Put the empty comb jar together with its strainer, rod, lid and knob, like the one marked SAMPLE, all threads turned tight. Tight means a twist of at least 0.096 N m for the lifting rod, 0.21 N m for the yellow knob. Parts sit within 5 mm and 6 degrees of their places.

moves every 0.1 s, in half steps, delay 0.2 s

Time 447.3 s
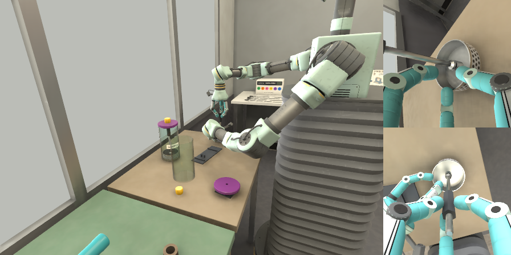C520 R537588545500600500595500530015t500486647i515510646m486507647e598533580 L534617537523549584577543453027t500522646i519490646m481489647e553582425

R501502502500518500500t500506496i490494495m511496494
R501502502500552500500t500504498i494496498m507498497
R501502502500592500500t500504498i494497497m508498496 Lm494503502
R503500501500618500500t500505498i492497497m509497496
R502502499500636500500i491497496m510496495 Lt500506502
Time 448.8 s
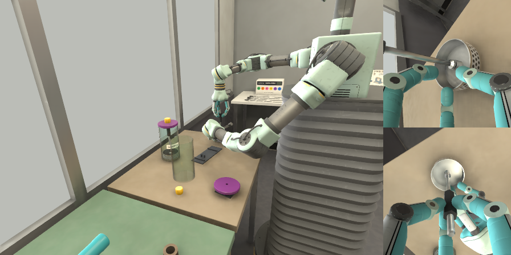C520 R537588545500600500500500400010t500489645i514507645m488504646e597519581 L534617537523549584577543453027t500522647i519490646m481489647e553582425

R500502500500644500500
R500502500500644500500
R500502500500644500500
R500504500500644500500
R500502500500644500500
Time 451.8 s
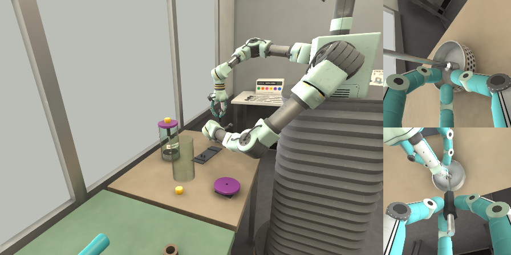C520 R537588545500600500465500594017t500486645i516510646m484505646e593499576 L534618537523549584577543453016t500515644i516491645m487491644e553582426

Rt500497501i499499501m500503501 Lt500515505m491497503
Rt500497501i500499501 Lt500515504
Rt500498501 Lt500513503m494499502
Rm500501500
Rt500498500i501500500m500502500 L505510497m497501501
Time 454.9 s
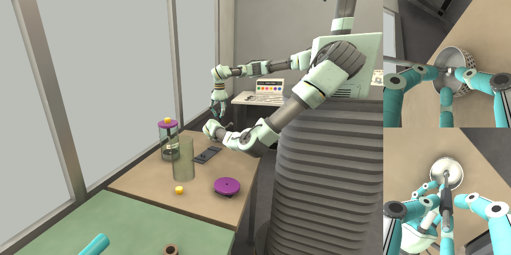C520 R537588546500600500599500488022t500481647i516510647m483510647e598530580 L535617538524549584577542453026t500520646i518489646m482489646e553582427

R500504500500428500500
Lm495502501
Lt500508504
Lt500509504
hold
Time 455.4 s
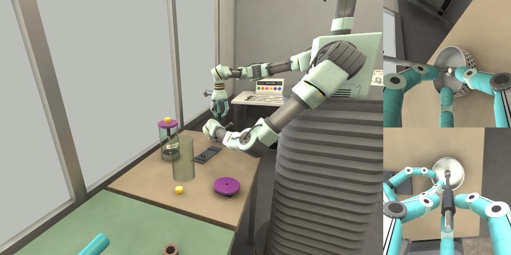C520 R537588546500600500588500548022t500481647i516510647m483510647e598535579 L535617538524549584577542453026t500521646i518489646m482489646e553582427

Lt500509503m495501501
R501502502
hold
Lm494501501
R499502503
hold
Lt500509502
R501502502 Lm494500501
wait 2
Lt500508503m493500502
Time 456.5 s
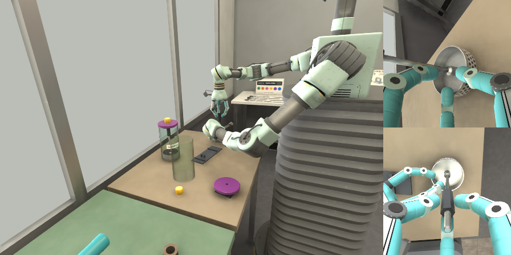C520 R537588546500600500588500548022t500481647i516510647m483510647e598535579 L535617538524549584577542453027t500522646i518489646m482490646e553582427

Rt500505500i496497500m505497500 Lm493499502
hold
Rt500505500i495497500m505497500
Rt500501500i497498500m505497500 Lm493499503
Ri500500499m505497499
Rt500500499m506497499
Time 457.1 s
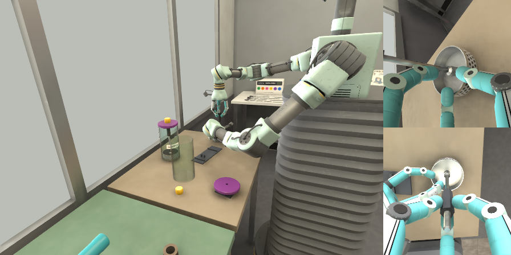C520 R537588546500600500588500548014t500485647i514508647m488507647e598535580 L535617538524549584577542453027t500522646i518489646m482490646e553582427

Rt500506497i492495496m506496496
Rt500512495i485491493m511493493 Lm492499502
Rt500513494i484491491m513492491
Rt500512495i485492492
R500502500500506500500 Lm492498502
R500502500500530500500 Lt500507503
R500502500500562500500i486491492
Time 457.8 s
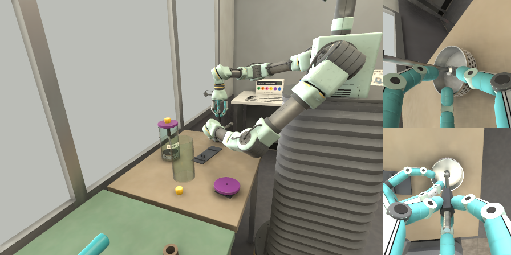C520 R537588546500600500588500548010t500486646i512507647m490506647e598535580 L535617538524549584577543453027t500522646i518489646m482490647e553582427

R500502500500598500500
R500502500500624500500
R501502502498638501500
R501502502498644501500t500513494i484491491m514492491 Lm491499502
R501502502500644500500t500514492i482490489m516491489 Lt500508504
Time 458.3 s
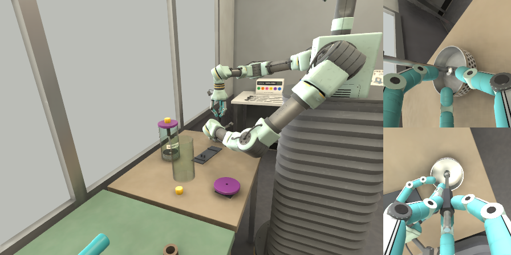C520 R537588546500600500600500501010t500486647i513507647m490506647e598531580 L535617538524549584577543453027t500521646i518489646m482489647e553582427

R503502501500644500500t500516492i481489488m518490488
R502502499500644500500i481488488
R502502499500644500500 Lm491501502
R502504499499644498500 Lt500509503
R503504501499638498500 Lm491502502
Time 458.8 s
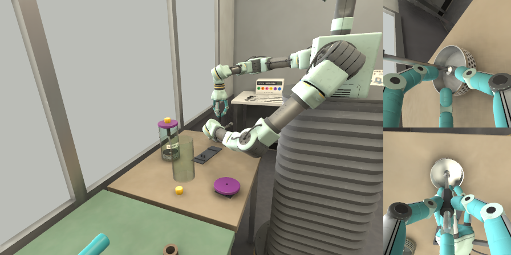C520 R537588546499600500550500413010t500486647i512507646m490506647e597524581 L535617538524549584577542453027t500521647i518489646m481487647e553582427

R503504501498620501500
R503504501500592500500
R502504499500554500500 Lm491503502
Lt500509502
R503504498
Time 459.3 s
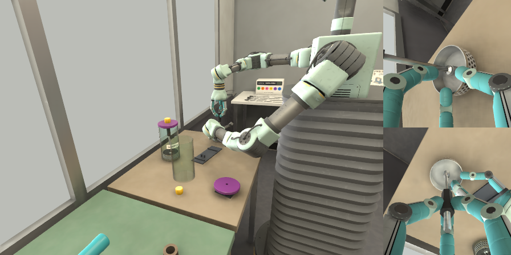C520 R536588547499600500459500409009t500486646i512507646m490506647e597517581 L535617538524549584577543453027t500521647i518489646m481487647e553582427

Lt500509502m491503501
Lm491503501
R502504499499508498500
R502504499499534498500 Lm490504502
R502504499500560500500
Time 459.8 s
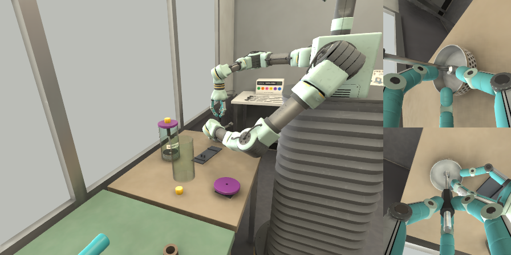C520 R537588547500600501449500414009t500487646i512507647m490506647e596516581 L535617539524549584577543453027t500522646i518489646m481488647e553582427

R503504498500578500500
R503504498498586501500
R503504498498588501500 Lt500508503
R502504499500588500500
R502504499500586500500i482487488m518489487
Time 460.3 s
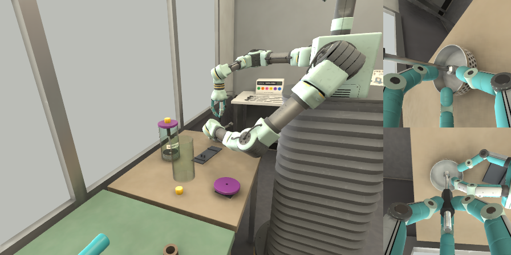C520 R537588547500600500419500441009t500487646i512507647m490506647e596514581 L535617539524549584577543453027t500522646i518489646m481489647e553582427

R501504497499586498500
R501504497497588499500 Lm490504501
R502504499500588500500
R502504499500588500500i480490488m516488488
R502504499500588500500 Lt500507503
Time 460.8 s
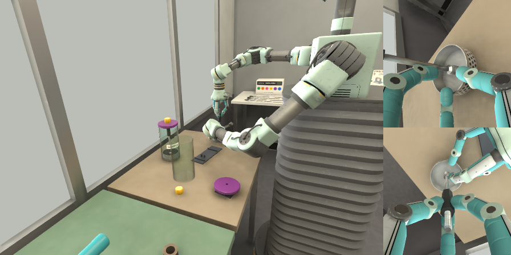C520 R537588546500600500400500502010t500487646i514506647m492507646e595509580 L535617538524549584577543453027t500522646i518489646m481488647e553582427

R502504499500588500500i477492488m514486489 Lm490505501
R500504500500588500500t501515492i476493488m512485490
R500504500500588500500
R500504500500588500500t501515492i474495487m510483490
R499504498500590500500t501515492i471498487m508481491
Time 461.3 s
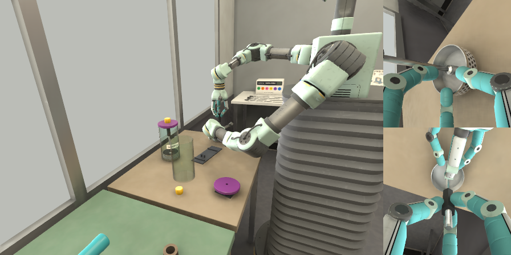C520 R537588546500600500422500562011t500487646i517504647m495509645e594504578 L535617538524549584577543453027t500521646i518489646m481488646e553582427

R500504500500584500500t501515492i469500486m506481491 Lt500508504
R500506500500566500500t502512493i467501485m508486492 Lt500509504m490506502
R498506501500548500500t502512493i466502485m508489493
R497504499500536500500t502511494i465502485m509490493 Lm491507501
R499502503500530500500t502507496i475498488m515497492
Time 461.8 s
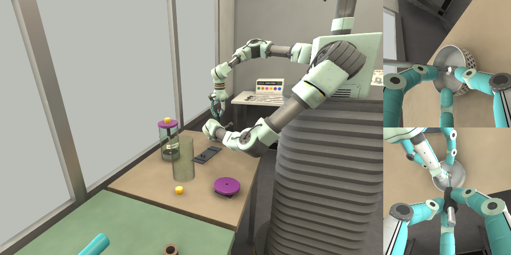C520 R537588546500600500471500596009t500490645i521502648m494503644e593500577 L535617538524549584577543453027t500520646i518489646m480488647e553582427

R502502503500530500500t502507496i474497487m519497490
R500502504500526500500t502507496i474497486m520497489 Lt500509502
R500502504502518499500t502507496
Rt502506497i473497486
Rt502506497m520497489
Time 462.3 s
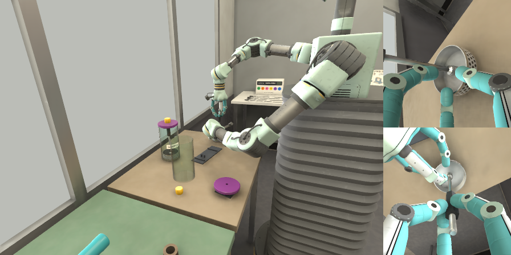C520 R537588546500600499495501600006t500492644i514505647m489500645e592498575 L535617539524549584577543453027t500521647i518489646m481489647e553582427

Rt502505497i472498485 Lm491506501
Rt502505497
R501502502500500500500t502504498m521498489
Rt502504498
Rt502504498
R501502502t502503498m521499489
Rt502503499m522499489
Rt502503499
Rt502502499i472497485m522500489 Lt500508502
Rt502502499
Rt502502499i475497487m520499490
R501502502500492500500t501501500i490498496m508499497
R500502504500480500500t500499500i500501500m499500500
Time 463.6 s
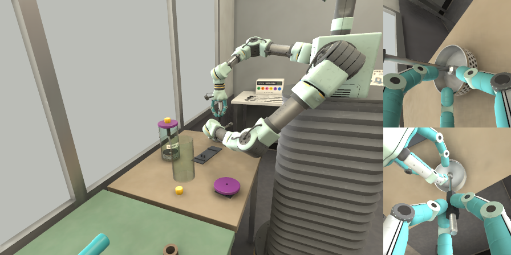C520 R537588546500600500499500600006t500492644i515505647m489502646e592497575 L534617539523549584577543453028t500522646i519489646m481489647e553582427

R501502506500474500500t500498500i501501500m498501500 L502520492
R500502504500476500500t500497500i502502500m498502500 L502512492t500507503
R499482503t500496500i503503500m497504500 L502502492
R500456500t500488500i507507499m491509500 L504494491
R504422500501498502500t500482501i508507499m487513500 L499484475t500506502
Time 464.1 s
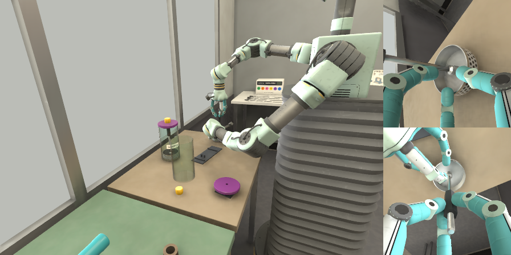C520 R537588546500600500485501599013t500488645i517506647m487502646e593498576 L534617539523549584577543453028t500522647i519489646m481490647e553582427

R512402500501498506500t500491501i499502499m497505500 L495478456t500506501i502499501m491501501
R541420515504496519500t500499501i497500500m501502501 L487474427498500504500t500509499i510495500m484496499
R575458532506492534500t500504501 L485470404496502505500t500514498i517491500m482490498
R605510547507488547500e638514607 L488476386493504509500t500519498i522488500m485483499
R614546551506484554500t500502500e657586621 L493482379492506510500t500522499i524486500m485481500
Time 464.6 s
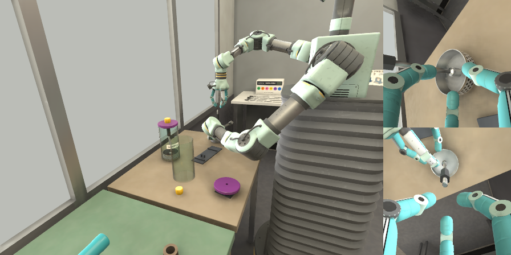C520 R539572548494600501483498598031t500476646i520511646m480511646e598488578 L533613531523551583576543452046t500533648i523487647m467492647e551581420

R604570546508484556500e662642613 L497490381490506511500t500524499i524486500m483482500
R582580540510486557500e653668586 L498492390489506509500m487489500
R563582535513488557500e645664553 L497494397491506508500
R540586525513490557500 L498494402490506511500t500503500
R517590513514490555500 L499496403490506511500
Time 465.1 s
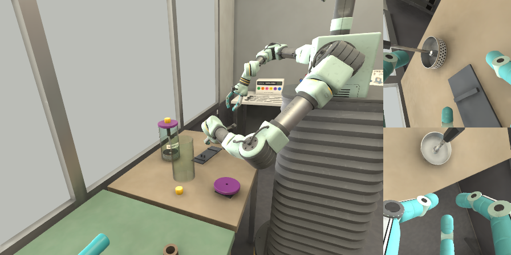C520 R559583558456590504476484596028t500478647i519511647m481511647e630505601 L531610506522558578572545447112t500564646i555468647m444468647e548576397

R499596503514490552500 L500496405488506512500
R483596480516490551500 L497494397483510515500
R468598449517490553500 L495492382477514520500
R459580419513490546500 L496490368471518526500
R457554407510494533500e462626443 L496490360466522529500
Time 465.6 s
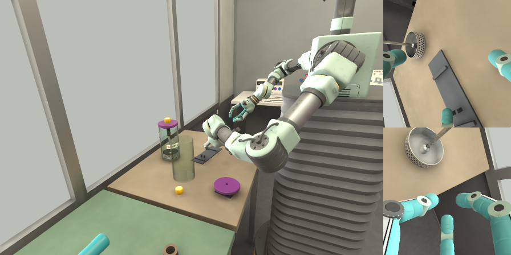C520 R560601560425566508479465592027t500478646i519511647m481511647e649534603 L531608485520567571564546439115t500566646i557468647m443467647e549568380

R458532425505498520500e468596449 L498490359460526531500
R457524455e477568460 L499490361454532532500
R466520485e486538476 L500490363449536532500
Re491516489 L498490364445540533500
L499490368443540529500
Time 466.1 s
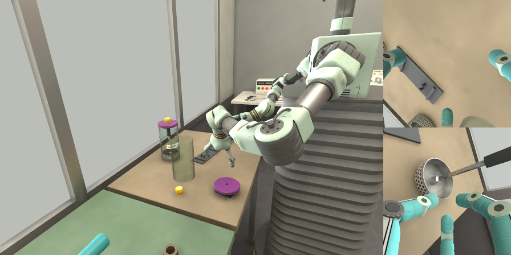C520 R551611546414550509484457589027t500478646i519511647m481511647e644558593 L529606454513588547541538417115t500566646i557468647m443467647e549552363

L498490375444540526500
L500492393451536520500
L500496417461528513500
L500500449476518507500
L502500476488508503500
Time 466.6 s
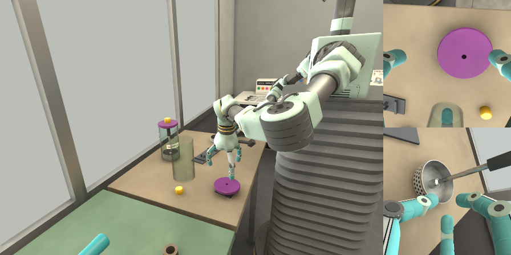C520 R549612546414550509484457589027t500478646i519511647m481511647e643561591 L528605427502600507510507401116t500566646i557468647m443467647e549540356

hold
hold
hold
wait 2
L501502502
R503502498 L501504502
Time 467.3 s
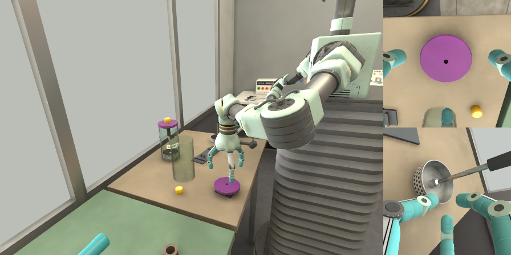C520 R549612546414550509484457589027t500478646i519511647m481511647e643561591 L528604422500600499505499400116t500566646i557468647m443467647e549538355

hold
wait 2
L503504501
L503516501
L503532501
L503550501
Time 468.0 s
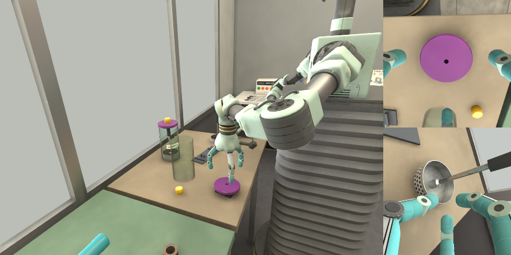C520 R549612545414550509484457589027t500478646i519511647m481511647e643561591 L528605422500600500505500400116t500566646i557468647m443467647e549538355

L501562502
L501566502
L501566502
L503554501
L502542499
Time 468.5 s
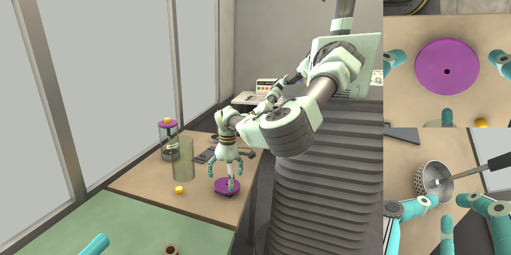C520 R549612545414550509484457589027t500478646i519511647m481511647e643561591 L528616422500600500505499400116t500566646i557468647m443467647e550543357

L503524501
hold
L503504501
Lt500493500i497501500m503502500
Lt500492500i496502500m504502500
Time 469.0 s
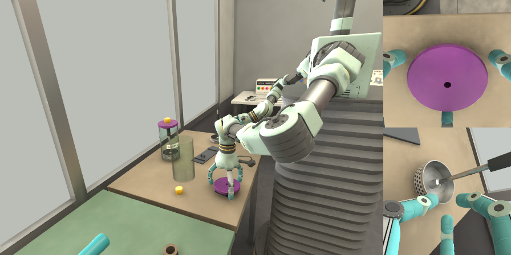C520 R549612545414550509484457589027t500478646i519511647m481511647e643561591 L528623422500600500505500400116t500566646i557468647m443467647e551548358

Lt500494500i496502500m504502500
Li496502500m504502500
Li496502500m504502500
Li496502500m504502500
Lt500498500i496502500m504503500
Lt500497500i496502500m504503500
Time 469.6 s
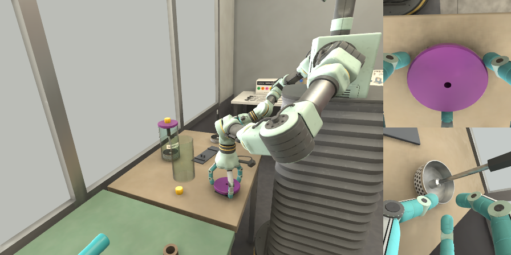C520 R549612545414550509484457589027t500478646i519511647m481511647e643561591 L528623422500600500505500400103t500559647i552470647m449470647e551548358

Lt500496500i496502500m500501500
Lt500498500i496503500m505502500
Lt500492501i489507500m512507500
Lt500487500i482511499m520511499
Lt500486499i481510498m519511498
Li482510498m518510498
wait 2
L502476499501504502500
L502452503501506502500
L502422520501510502500
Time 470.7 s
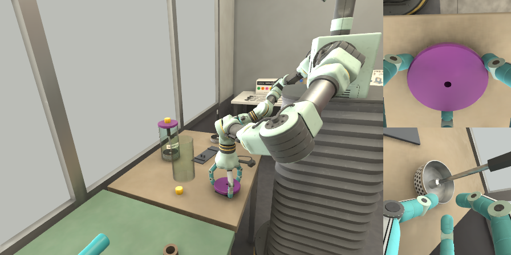C520 R549612545414550509484457589027t500478646i519511647m481511647e643561591 L528623422500600500505500400095t500557646i548473647m452473647e551548358

L505410544500512500500
L506412578499512498500
L508422607499510498500
R501502502 L507430626500508500500
L507434630500508500500
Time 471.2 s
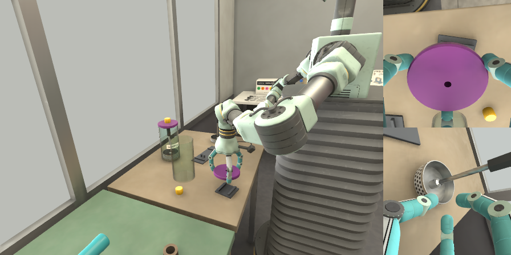C520 R549612545414550509484457589027t500478646i519511647m481511647e643561591 L528608428499600500498500400095t500557646i548473647m452473647e546543361

L508434632500508500500e428486631
L508436632500508500500
L509438634500508500500
L509440634500508500500
L509444634500508500500
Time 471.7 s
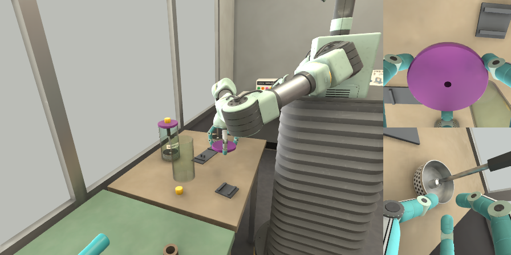C520 R549612546414550509484457589027t500478646i519511647m481511647e643561591 L530593456500600500492500400095t500557646i548473647m452473647e531541386

L509448637501508502500e475462643
L509452637501510502500e488470644
L510456638503510501500
L508460639502510499500
L509464641502508499500
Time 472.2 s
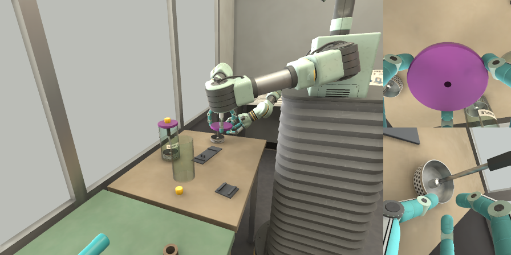C520 R549612546414550509484457589027t500478646i519511647m481511647e643561591 L531581485499600499486499401095t500557646i548473647m452473647e523533416

L509468641500508500500e530474645
L509472641501508502500e542480645
L509474641501508502500e554482642
L508476639503508501500e565480641
L508480628503510501500e571478632
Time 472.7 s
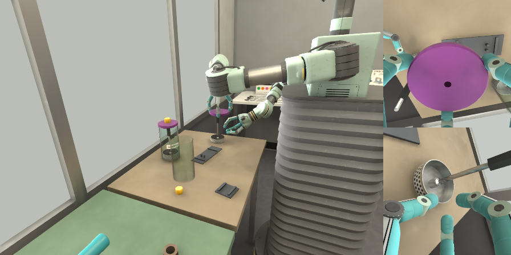C520 R549612546414550509484457589027t500478646i519511647m481511647e643561591 L533574516500600499479499402095t500557646i548473647m452473647e527527447

L506490608503510501500e573486615
L506512569501512502500
L502530531501512502500
L500532504501510502500
hold
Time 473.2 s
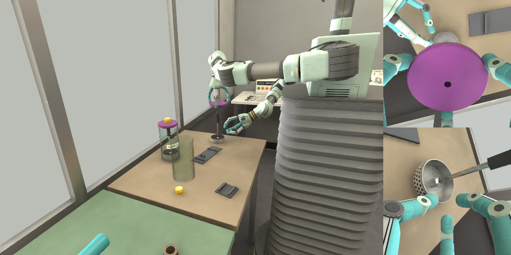C520 R549612546414550509484457589027t500478646i519511647m481511647e643561591 L534570543500600499472499404095t500557646i548473647m452473647e541523473

hold
hold
hold
hold
hold
